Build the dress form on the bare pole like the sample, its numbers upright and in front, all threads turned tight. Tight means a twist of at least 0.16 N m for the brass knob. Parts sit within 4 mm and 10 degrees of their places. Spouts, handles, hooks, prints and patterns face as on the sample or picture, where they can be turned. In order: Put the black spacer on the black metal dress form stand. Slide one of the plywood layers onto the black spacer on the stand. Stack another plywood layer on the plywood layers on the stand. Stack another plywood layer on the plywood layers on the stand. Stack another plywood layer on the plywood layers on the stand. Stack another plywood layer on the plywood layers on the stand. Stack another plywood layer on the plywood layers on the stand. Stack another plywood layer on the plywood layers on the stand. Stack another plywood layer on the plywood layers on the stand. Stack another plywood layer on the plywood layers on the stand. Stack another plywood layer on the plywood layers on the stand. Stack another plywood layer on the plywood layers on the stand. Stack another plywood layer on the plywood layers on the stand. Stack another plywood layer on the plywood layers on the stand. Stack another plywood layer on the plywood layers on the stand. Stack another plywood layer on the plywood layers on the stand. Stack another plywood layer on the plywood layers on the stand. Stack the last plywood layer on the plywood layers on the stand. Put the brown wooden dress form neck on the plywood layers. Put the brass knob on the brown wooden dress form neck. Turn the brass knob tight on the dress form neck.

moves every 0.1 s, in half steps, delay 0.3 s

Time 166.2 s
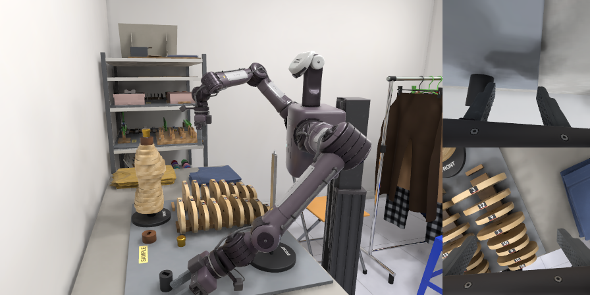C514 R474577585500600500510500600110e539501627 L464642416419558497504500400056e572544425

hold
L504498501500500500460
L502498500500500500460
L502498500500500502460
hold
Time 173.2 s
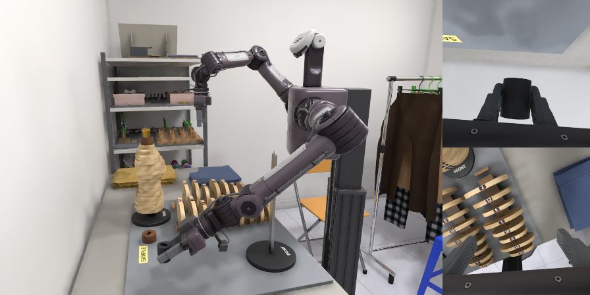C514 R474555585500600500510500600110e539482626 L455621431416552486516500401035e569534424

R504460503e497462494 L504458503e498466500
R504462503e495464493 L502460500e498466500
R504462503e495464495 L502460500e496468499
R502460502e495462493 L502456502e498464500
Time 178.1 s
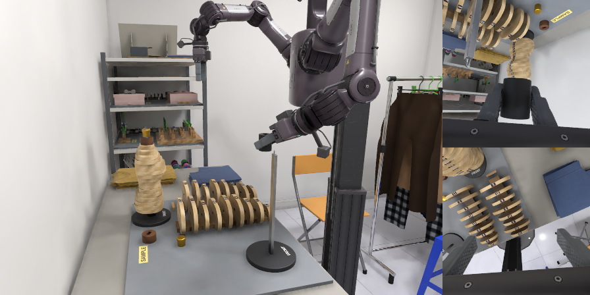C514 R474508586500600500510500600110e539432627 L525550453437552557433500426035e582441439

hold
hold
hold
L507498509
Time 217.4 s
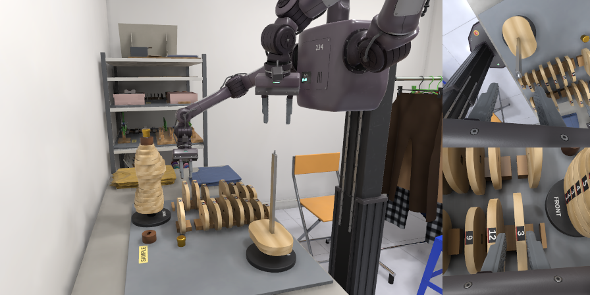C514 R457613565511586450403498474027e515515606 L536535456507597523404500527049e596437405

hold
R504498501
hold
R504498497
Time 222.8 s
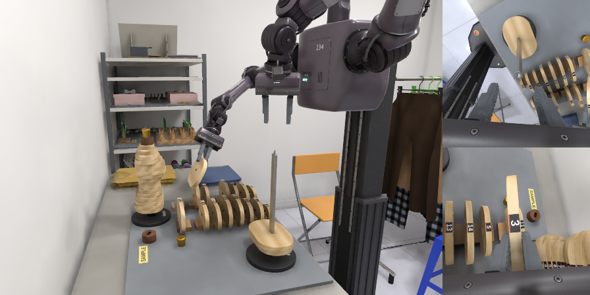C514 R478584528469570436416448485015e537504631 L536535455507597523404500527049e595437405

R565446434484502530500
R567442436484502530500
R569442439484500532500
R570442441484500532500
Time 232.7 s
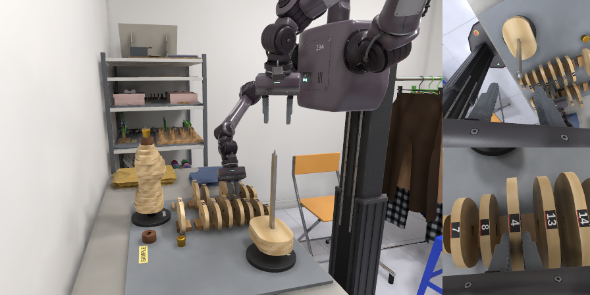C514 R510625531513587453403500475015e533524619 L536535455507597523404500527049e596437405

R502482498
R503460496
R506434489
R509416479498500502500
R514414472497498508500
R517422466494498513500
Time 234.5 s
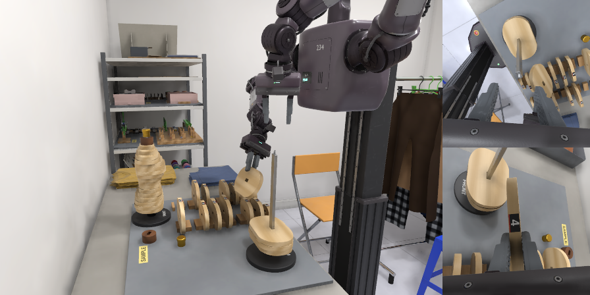C514 R523587507474570434421445474015e542517629 L536535455507597523404500527049e595437405

R482428453487508535500
R480424453485510536500
R486426454487510537500
R496432455487510535500
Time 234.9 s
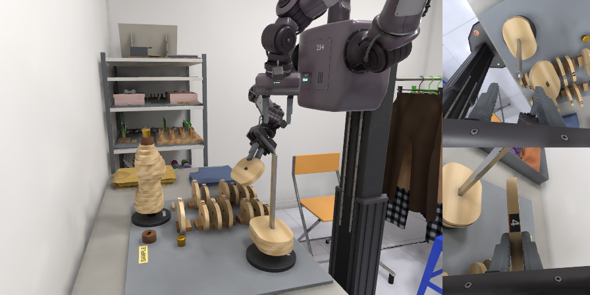C514 R522574498456554429437425482015e544527624 L536535455507597523404500527049e595437405

R512444455490508533500
R530458458492508533500
R548470460493506535500
R566482462496504534500
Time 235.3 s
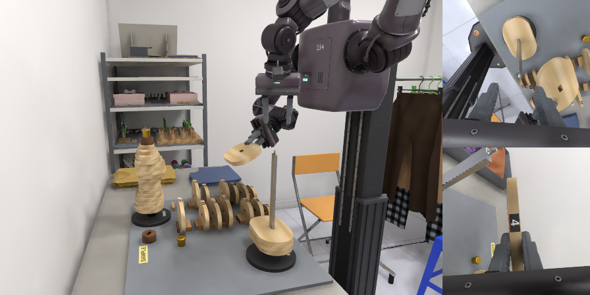C514 R519558487439533428458409494015e549543611 L536535455507597523404500527049e595437405

R579492466498502532500
R583500469500502530500e543526449
R565502478499500522500
R542502487498500512500
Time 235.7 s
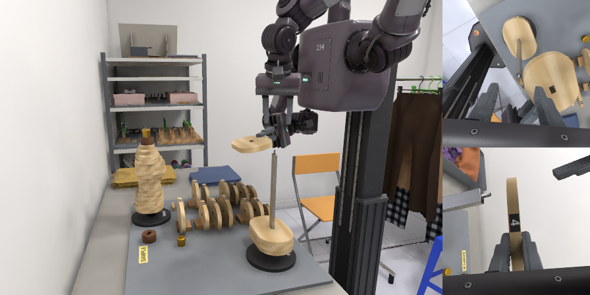C514 R528552478430513430482402500015e560554597 L536535455507597524404500527049e595437405

R519502494499500506500
R506500501
hold
hold
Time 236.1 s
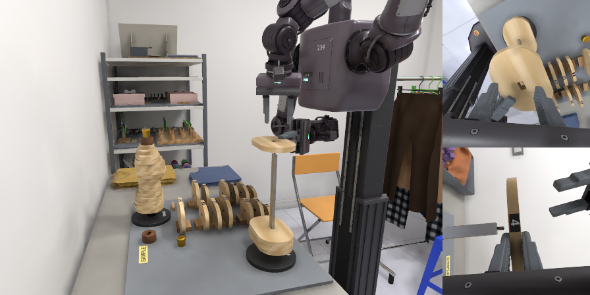C514 R543552472428501431499400500015e568558588 L536535455506597524404500527049e595437405

hold
hold
R499498504
hold
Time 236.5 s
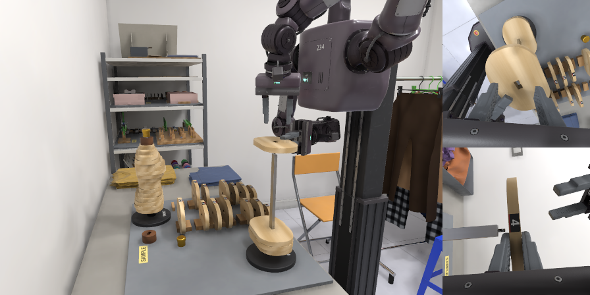C514 R543552472428501431500400500015e568559588 L536535455507597524404500527049e595437405

hold
hold
R501504506
R499510508
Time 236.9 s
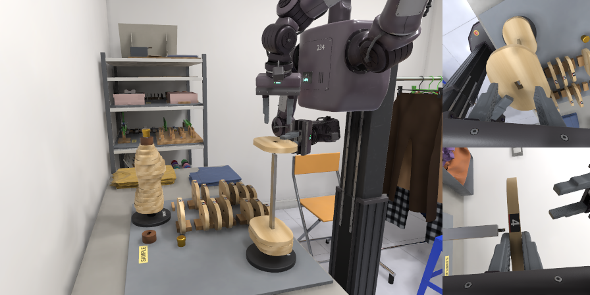C514 R543552472428501431500400500015e568559588 L536535455506597524404500527049e595437405

R499518506
R501524504e511498508
R501528504e523498511
R501536504
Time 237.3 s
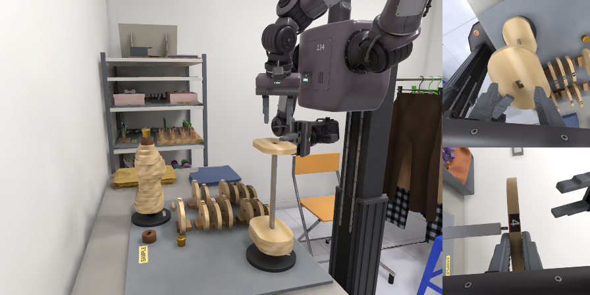C514 R543554472428501431500400500015e568558589 L536535455507597524404500527049e595437405

R501558504
R500582502
R500596502
R502604502
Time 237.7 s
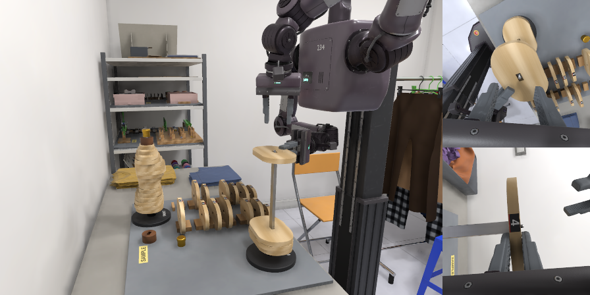C514 R543562473428500431500400500015e571558591 L536535455506597524404500527049e595437405

R502608502
R500610502
R500610502
R499604504
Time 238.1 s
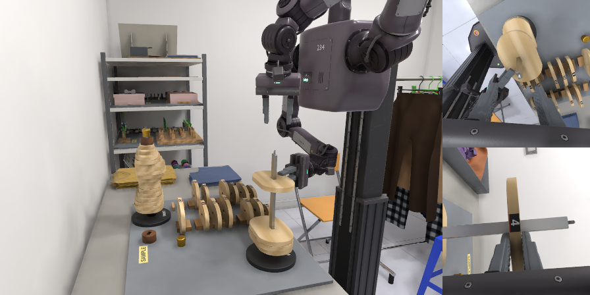C514 R543584473428500431500400500015e574559588 L536535455507597524404500527049e595437405

R501582504
R502554502502500498510
R502526502
hold
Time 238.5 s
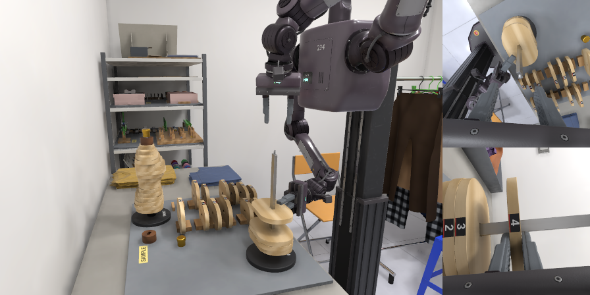C514 R543607473428500431500400500015e580560579 L536535455506597524404500527049e595437405

hold
hold
hold
R516504516500498502500e497500504
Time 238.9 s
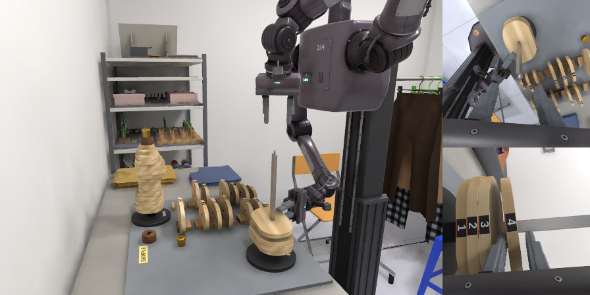C514 R543613473428501431499400500025e582561574 L536535455507597524404500527049e595437405

R528510530500496500500
R533506543500494498500
R528498548501494494500
R498496548504494482500
R464494546506494473500
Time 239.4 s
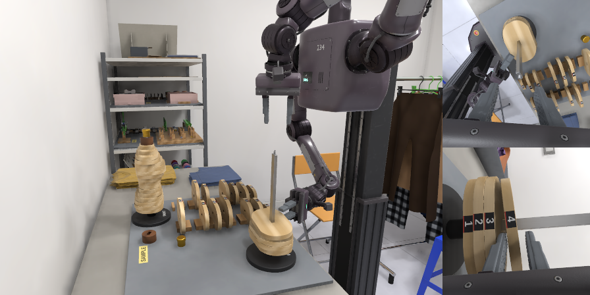C514 R546614476429501430500400499025e582561576 L536535455507597524404500527049e595437405

R446492543508494469500
R444492543508496467500
R444492543509496465500
R444490543511496465500
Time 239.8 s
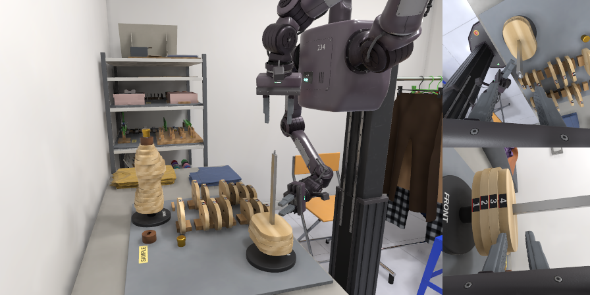C514 R545613486433512427487401496025e576558592 L536535455506597524404500527049e595437405

R444488541510496467500
R446488539508496467500
R444486539509496465500
R443482537509498465500
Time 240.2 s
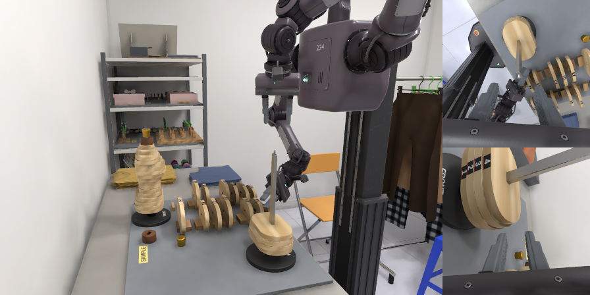C514 R532612495441534427461409488025e563549609 L536535455507597524404500527049e595437405

R443480533509500465500
R445480531511500465500
R446486529511500465500e452448516
R446494529511500465500
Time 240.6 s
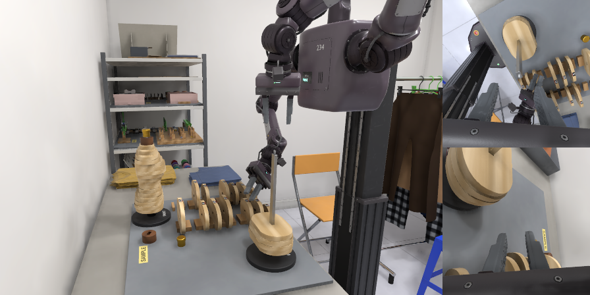C514 R519609504455553428439423481025e551536620 L536535455506597524404500527049e595437405

R444506527513502465500
R444514527513502465500
R446522527515502466500
R446528527515504466500
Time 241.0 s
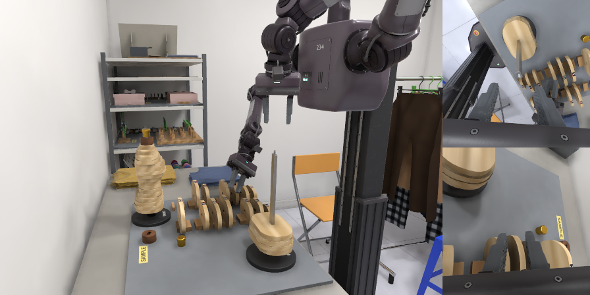C514 R507606510471568433421443476025e542525624 L536535455506597523404500527049e595437405

R446530525514504468500
R446530525516502468500
R450528524516502468500
R455522520514502472500
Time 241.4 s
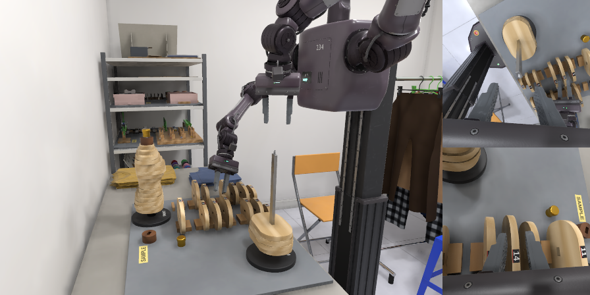C514 R493610516488580441409468474025e533525619 L536535455507597523404500527049e595437405

R468516516509502479500
R482510512506502487500
R495504507
R500500502502500498500
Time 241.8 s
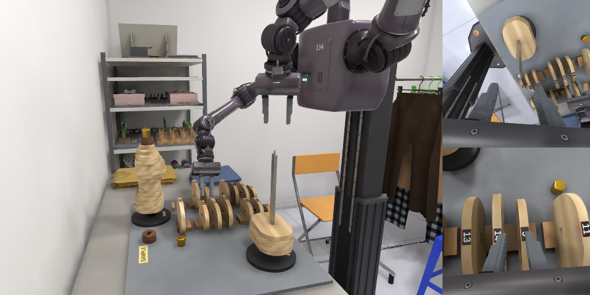C514 R481617521507587450404493474025e523527606 L536535455507597523404500527049e596437405

hold
R502498500
R502500500
R502506500
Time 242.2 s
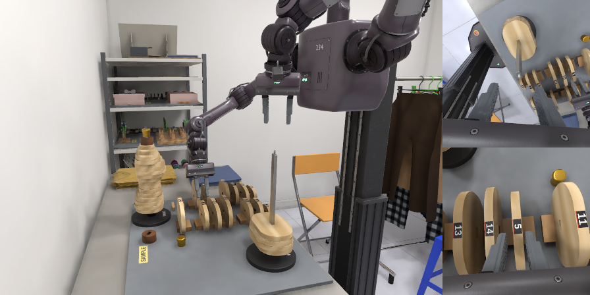C514 R479618523513587453403501475025e520527602 L536535455506597523404500527049e596437405

R502516498
R503528496
R501536496
R500532498
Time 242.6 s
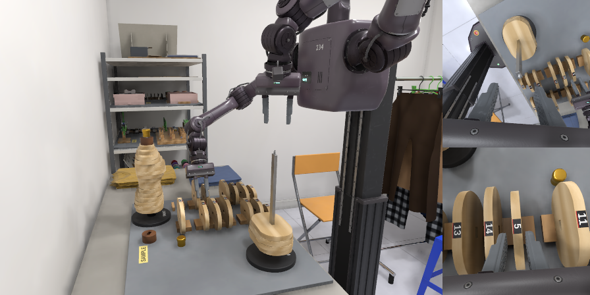C514 R479619523513587453403501475025e520528601 L536535455507597524404500527049e596437405

R502520500
R502508500
R502502500
hold
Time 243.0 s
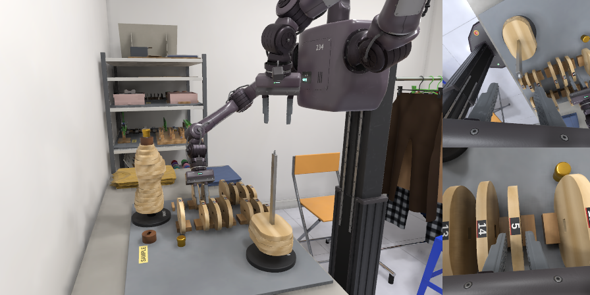C514 R478626522513587453403501475025e520530597 L536535455507597523404500527049e596437405

R504498501500500502475
hold
R502498500500500500500
hold
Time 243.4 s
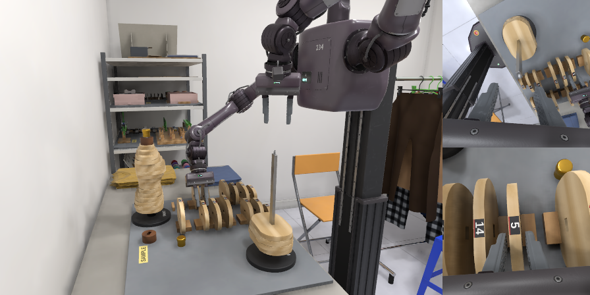C514 R478627522513587453403501475025e520531596 L536535455507597523404500527049e596437405

hold
hold
hold
hold
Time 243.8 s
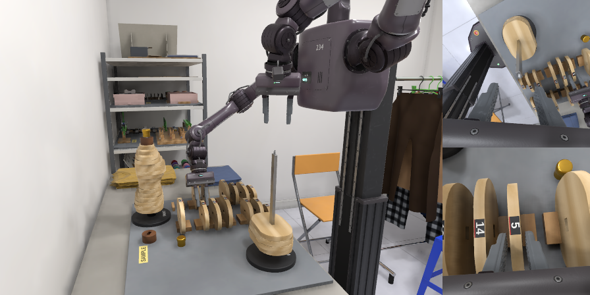C514 R478627522513587453403500475018e520531597 L536535455507597524404500527049e596437405

hold
hold
R502498498
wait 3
R502482500
R502464498
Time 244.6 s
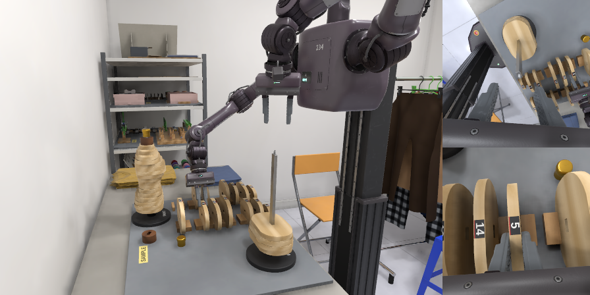C514 R478627522513587453403500475015e520531597 L536535455507597523404500527049e596437405

R506442487
R511424475
R514418468497498506500
R517424464495498509500
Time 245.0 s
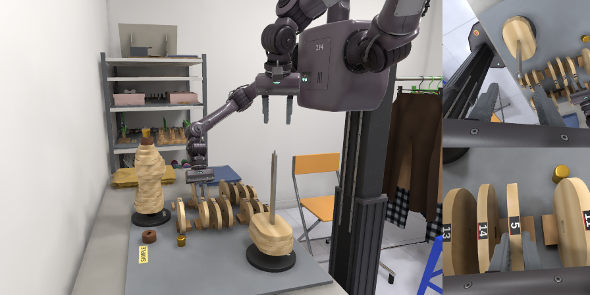C514 R478622521512587453403500475015e520530598 L536535455507597523404500527049e596437405

R523436465492498513500
R526446471491498519500e512488532
R530456474488496527500e521488539
R531464476486496530500
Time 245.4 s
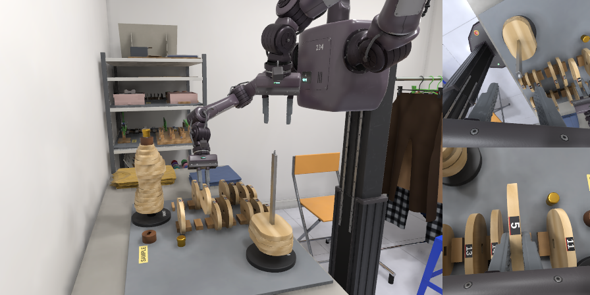C514 R481605514508587451404495474015e520526603 L536535455507597524404500527049e596437405

R533466478484496532500
R533466478484496532500
R535462476484498532500
R536458474484498532500
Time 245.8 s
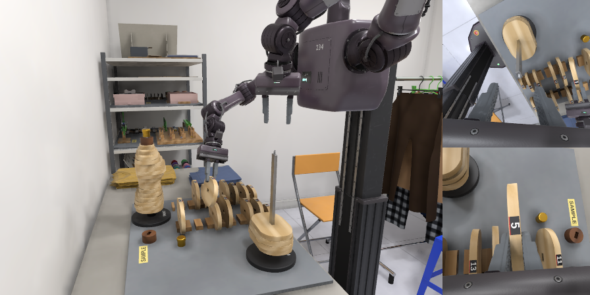C514 R488597508492582444408473473015e525524612 L536535455507597524404500527049e596437405

R536454474484498532500
R538450473484500532500
R538446473484502532500
R538444473482502532500
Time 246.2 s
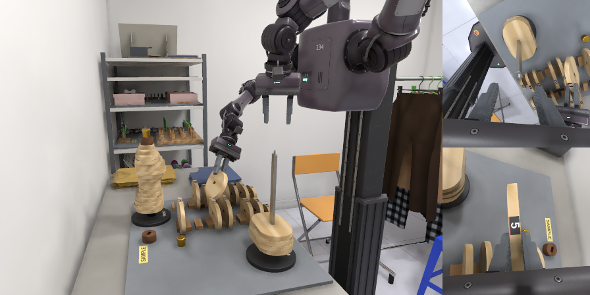C514 R495588502474571434418448476015e533522620 L536535455507597524404500527049e595437405

R538438473482502532500
R540434473482504530500
R540432471482504530500
R540430471482504532500
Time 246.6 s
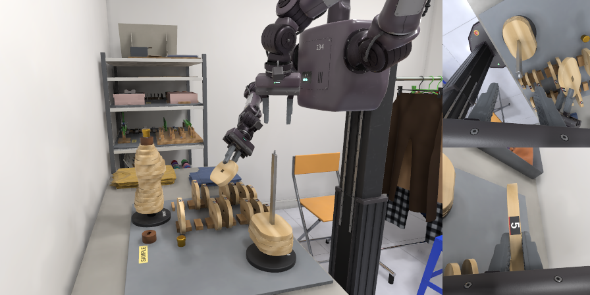C514 R503576496458554427433427485015e539524623 L536535455507597524404500527049e595437405

R542434471482506532500e526554469
R546440470484506532500
R551450468490508533500
R557460465494508533500
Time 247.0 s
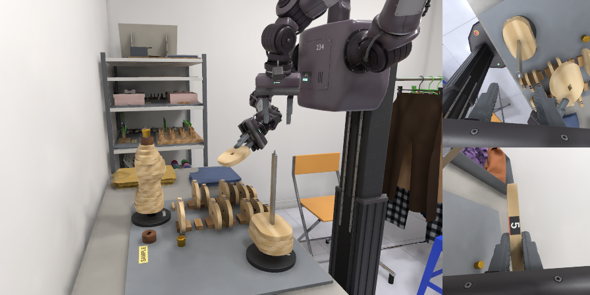C514 R512561490446533422452413497015e545531621 L536535455507597524404500527049e595437405

R568474461500508532500
R572486459504510531500
R574498457506510531500
R572504459508510529500
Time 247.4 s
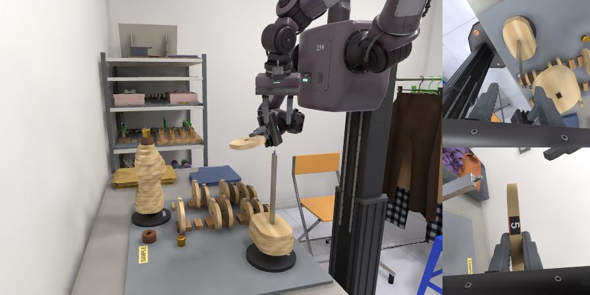C514 R524552482436513424474404505015e554546610 L536535455507597523404500527049e595437405

R557504469507508521500
R535504482504504513500
R515502494
hold
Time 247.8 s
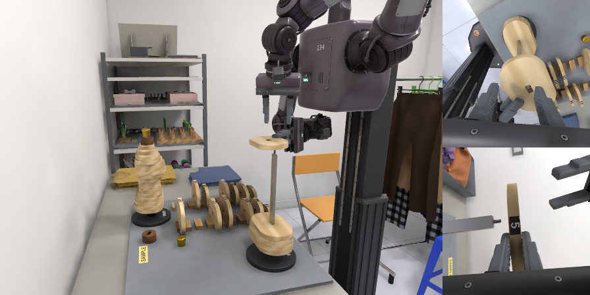C514 R539552473429502430496400501015e569557594 L536535455507597524404500527049e595437405

hold
hold
R504498503
hold
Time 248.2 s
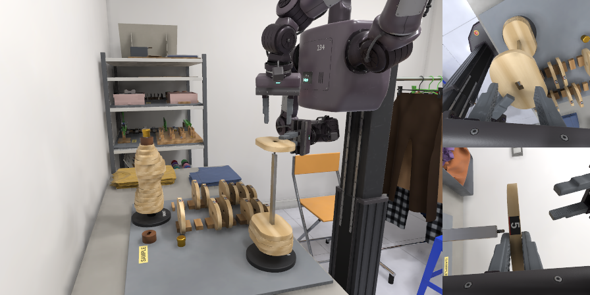C514 R542552471428501431500400500015e573558590 L536535455507597524404500527049e595437405

R504500503
R503500504
hold
hold
